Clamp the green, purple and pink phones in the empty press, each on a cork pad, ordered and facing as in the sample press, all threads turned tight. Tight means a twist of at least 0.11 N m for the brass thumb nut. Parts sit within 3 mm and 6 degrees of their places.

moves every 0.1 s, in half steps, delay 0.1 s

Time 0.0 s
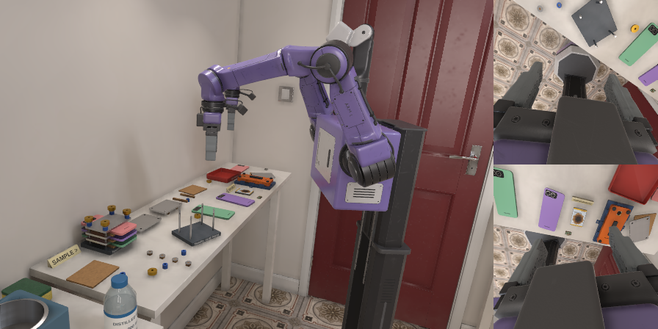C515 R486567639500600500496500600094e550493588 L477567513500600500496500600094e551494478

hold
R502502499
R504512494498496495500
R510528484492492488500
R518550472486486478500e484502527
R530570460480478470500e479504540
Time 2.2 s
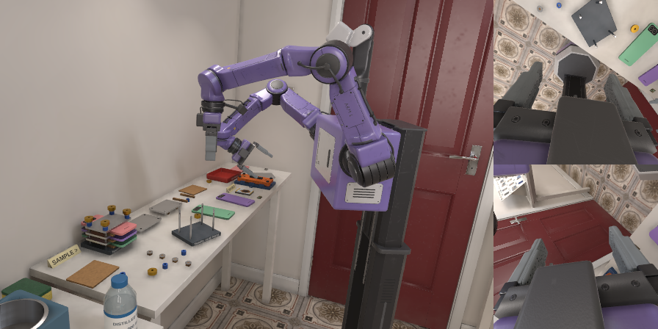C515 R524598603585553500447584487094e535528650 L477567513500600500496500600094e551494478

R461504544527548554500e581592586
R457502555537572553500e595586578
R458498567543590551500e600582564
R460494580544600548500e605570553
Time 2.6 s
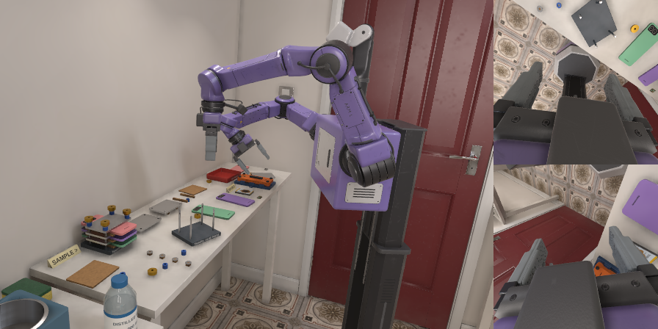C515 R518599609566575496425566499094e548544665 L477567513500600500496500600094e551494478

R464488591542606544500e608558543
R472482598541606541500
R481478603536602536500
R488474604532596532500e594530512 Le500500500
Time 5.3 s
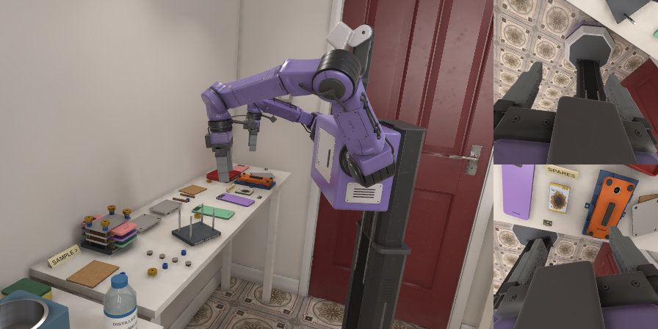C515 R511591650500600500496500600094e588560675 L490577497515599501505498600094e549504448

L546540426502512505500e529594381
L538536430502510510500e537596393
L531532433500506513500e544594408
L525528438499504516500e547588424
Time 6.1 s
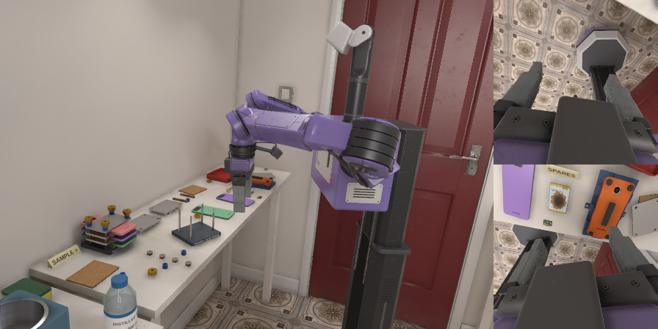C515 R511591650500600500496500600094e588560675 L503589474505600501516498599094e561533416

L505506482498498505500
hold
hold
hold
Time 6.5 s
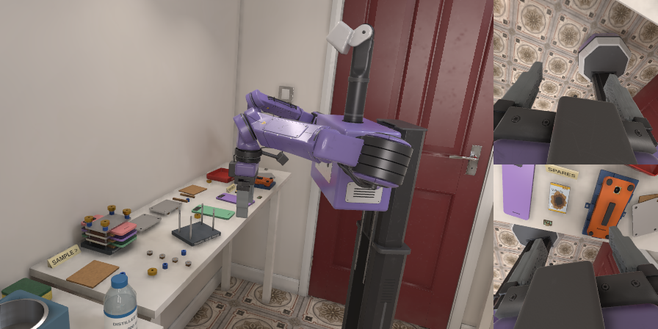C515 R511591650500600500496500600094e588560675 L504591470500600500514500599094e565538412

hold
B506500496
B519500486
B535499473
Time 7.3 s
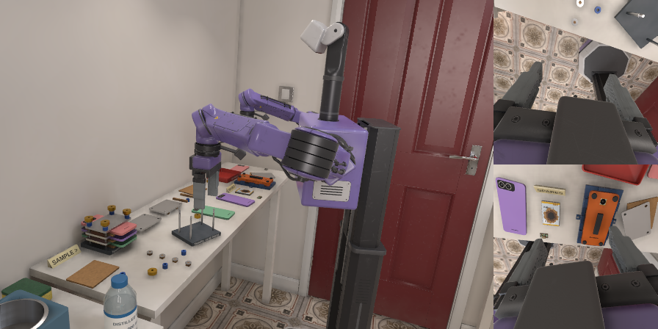C515 R502591660500600500507500600094e583560675 L474591482501600500526500597094e533538417

R509498499500500500500 L509496499 B530499478
R508496497 B514500490
hold
hold
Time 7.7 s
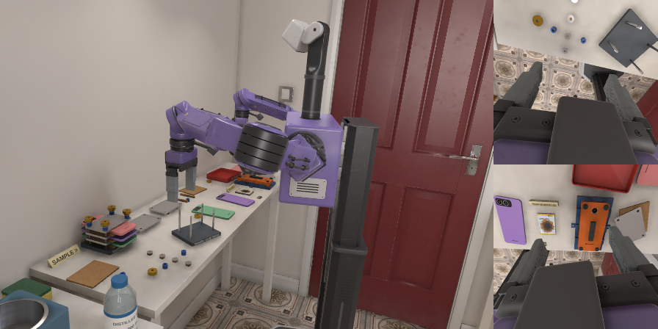C515 R498591666500600500513500599094e579560676 L459591490500600500531500595094e510538422

R503498498 L505498497
hold
hold
hold
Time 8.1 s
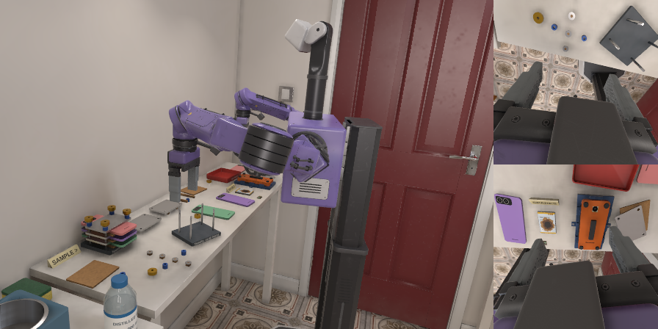C515 R499591665500600500513500599094e578560676 L461591489500600500531500595094e511538422

hold
hold
hold
hold
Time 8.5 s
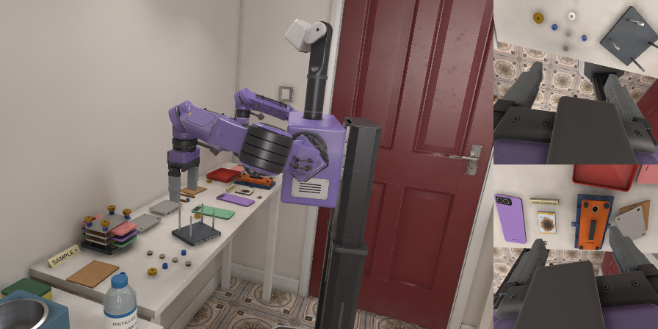C515 R499591665500600500513500599094e578560676 L461591489500600500531500595094e511538422

R483512492500498500500 L504512485500502500496
R466524482500490500500 L512524465
R440544469500470500500 L521542439500504500500
R417558457500448500500 L526552424500506500500
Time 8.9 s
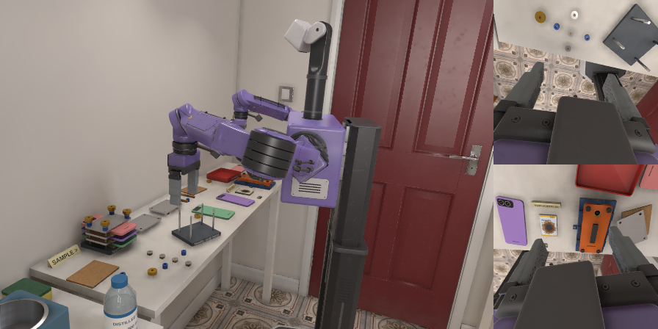C515 R496592664500600500511500599094e576559677 L461592487500600500532500595090e513540420

R402570448500428500500 L525552427
R394576444501418502500 L521542442
R390580445501412502500 L513526467
R390582445499412503500 L506512484
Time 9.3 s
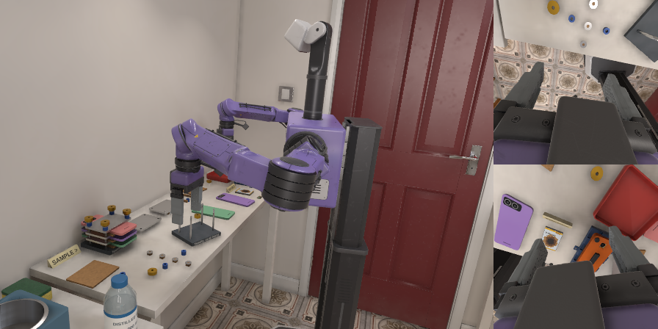C515 R481603657501600500476501597094e561557679 L466600475500600500534500594090e523553414

R388582443499410503500
R388582443499412503500e379510476
R394578444499422503500
R405574449499438503500
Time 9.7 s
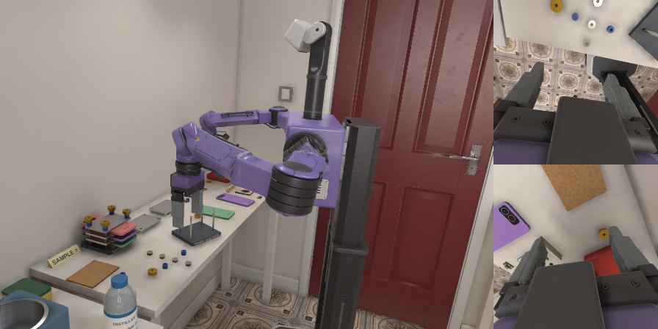C515 R461618646501600500427501568094e541556677 L466602473500600500534500594090e525555414

R431566463499460503500
R457556476
R480538489
R492520496
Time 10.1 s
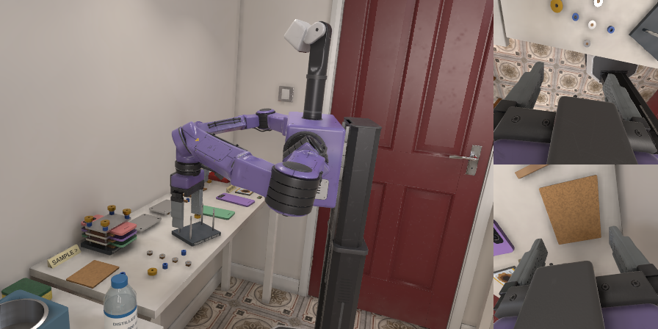C515 R449629640501600500413501550094e526559671 L466602473500600500534500594090e525555414

hold
hold
hold
R495512489
R491524480
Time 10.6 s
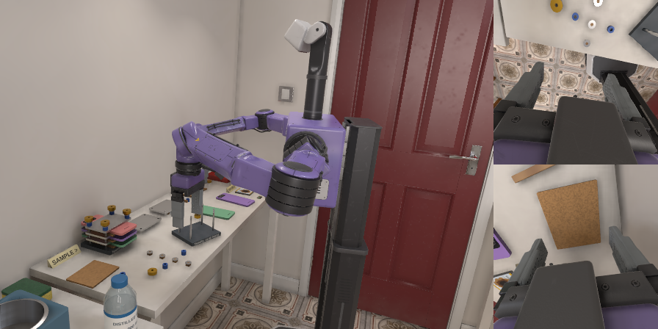C515 R449631640500600500413500550094e525560671 L466602473500600500534500594090e525555414

R490538478
R491546484
R496542491e490524492
R498532497e498518497
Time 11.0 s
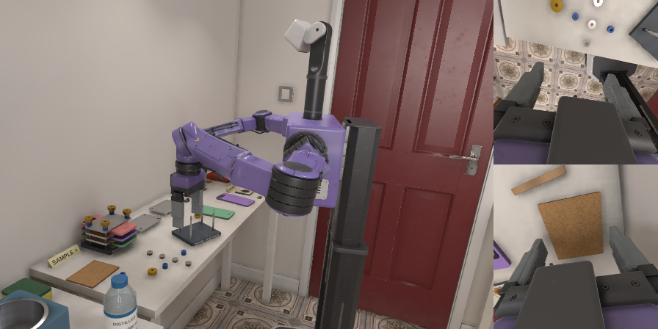C515 R447636637500600500413500550094e522561669 L466602473500600500534500594090e525555414

R500520500
hold
hold
hold
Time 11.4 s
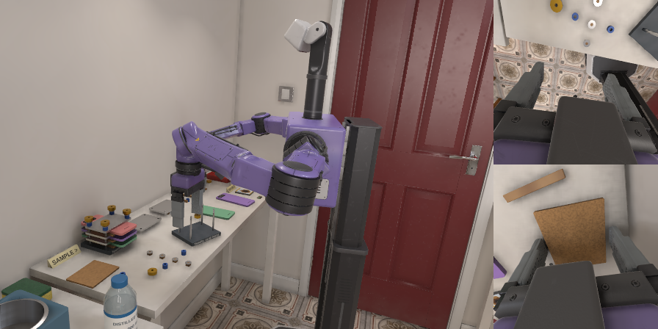C515 R447640636500600500413500550094e522564668 L466602473500600500534500594090e525555414

R500500500500500500487
hold
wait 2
R502496499500500500495
R502476499
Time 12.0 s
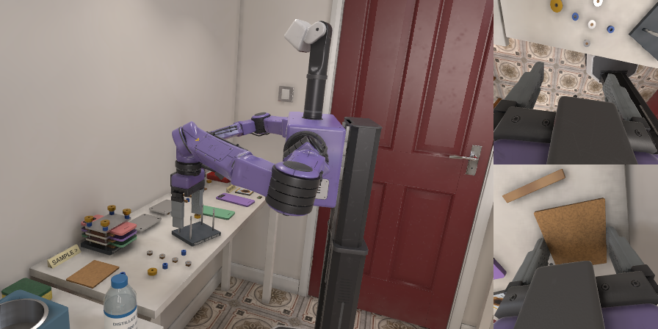C515 R447641636500600500413500550086e522564668 L466602473500600500534500594090e525555414

R502452496500498500500
R504422481500492500500
R508404458500484500500
R514410425500470500500e488472493
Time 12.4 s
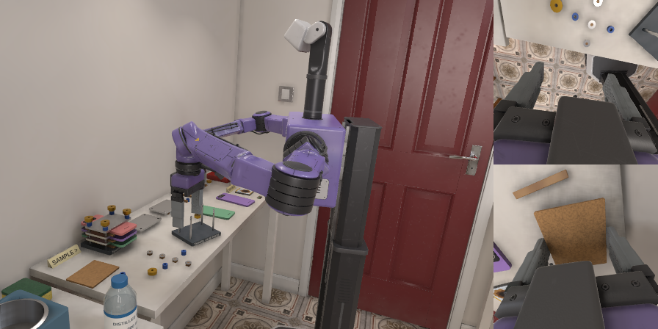C515 R447634636500600500413500549086e522561669 L466602473500600500534500594090e525555414

R520428394502454499500e475480485
R525452369501444497500e460486474
R526466354499440498500e449488465 L500500500
R527476348499440498500e441494456
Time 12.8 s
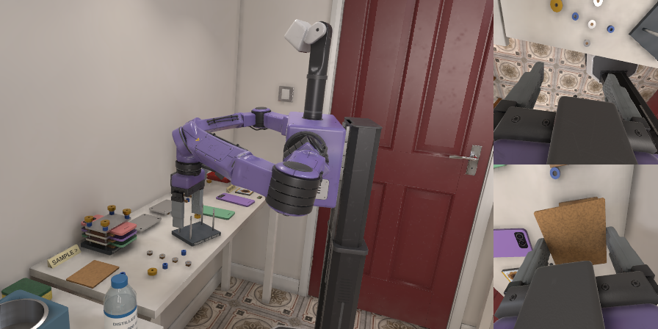C515 R450621620499600500404499528086e519557667 L466602473500600500534500594090e525555414

R529478347500440500500e438492448
R530480346500440500500e434490439
R530480346500440500500e430494429
R530480346499440498500e430494419 Le500494500
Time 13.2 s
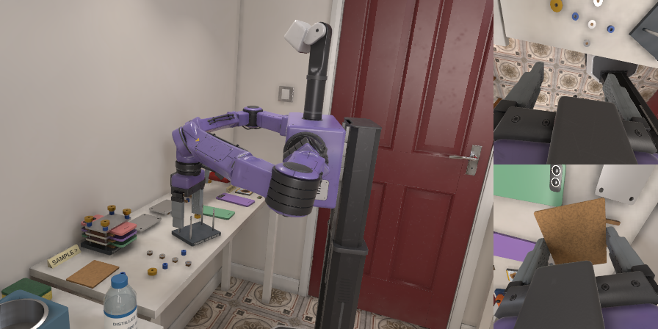C515 R455617595500600501400500493086e508555658 L466602473500600500534500594090e525556414

R529480347497440499500e432494408
R529482347497440499500e436496399
R529478347498440501500e441500393
R529478347498442501500e446502382
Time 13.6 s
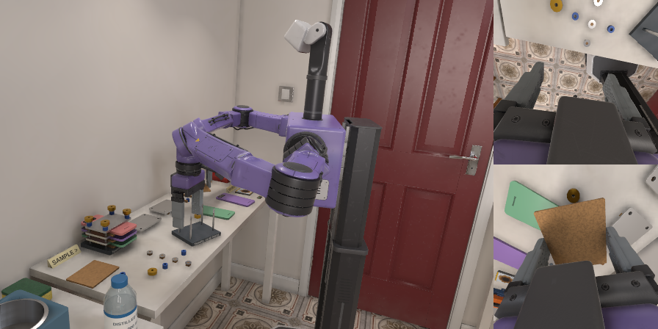C515 R459614569500600500409501459086e497554643 L466602473500600500534500594090e525555414

R530480349498446501500e455498378
R526482361498458501500e466498383
R524488379498472501500e477498395
R516504414
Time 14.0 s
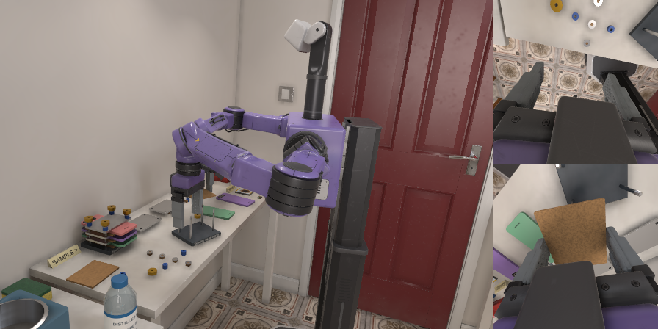C515 R464610543500600501427501432086e489554623 L466602473500600500534500594090e525555414

R510518447
R503520476
hold
R500504500500500500500
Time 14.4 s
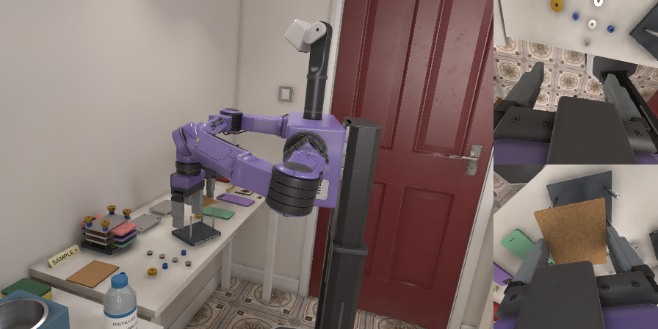C515 R467612531500600500431500428086e487555613 L466602473500600500534500594090e525555414

hold
hold
R500500500
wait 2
R499504484
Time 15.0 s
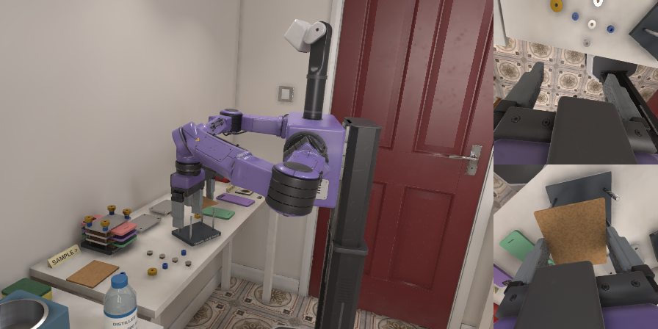C515 R466612531500600500431500428086e487555613 L466602473500600500534500594090e525555414

R497510468
R498518465
R499526477e498520479
R499532491e500526493
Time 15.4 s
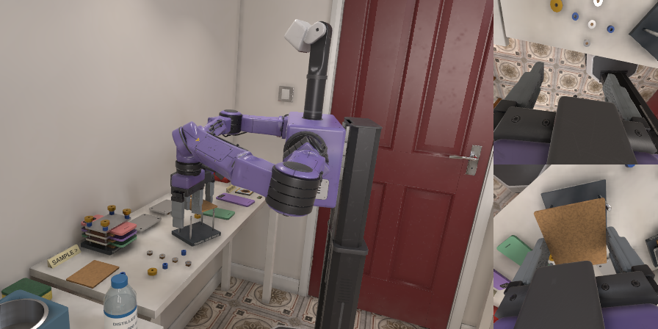C515 R466614527500600500431500428086e486555609 L466602473500600500534500594090e525555414

R499538498
R500552500
R500568500
R500580500e503548498
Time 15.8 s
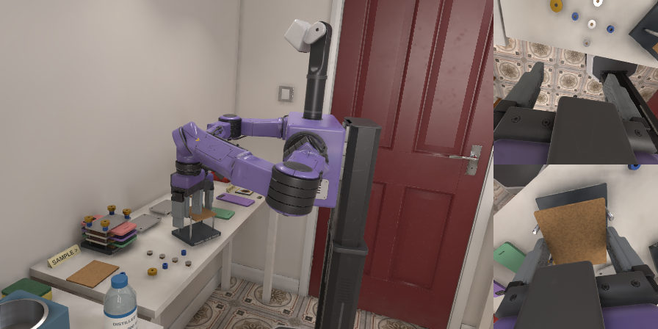C515 R466621526500600500431500428086e486560607 L466602473500600500534500594090e525555414

R501582502e504550495
R501568502e505546497
R501550502
hold
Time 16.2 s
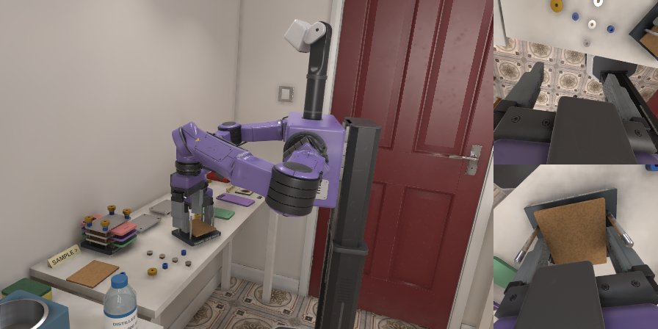C515 R466634526500600500431500428086e487567607 L466602473500600500534500594090e525555414

R500512500
hold
hold
R500500500500500500510
R500500500500500500507
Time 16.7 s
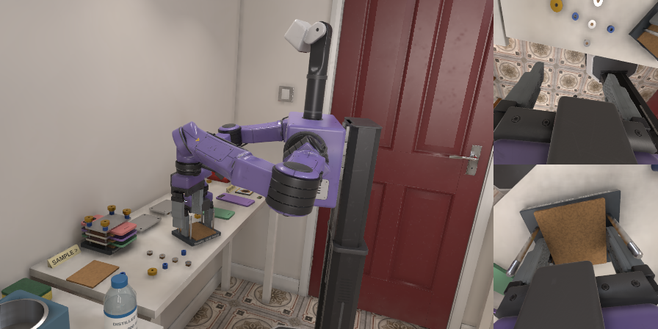C515 R466636526500600500431500428086e487569607 L466602473500600500534500594090e525555414

hold
hold
R501496502
R500476500
R500448500
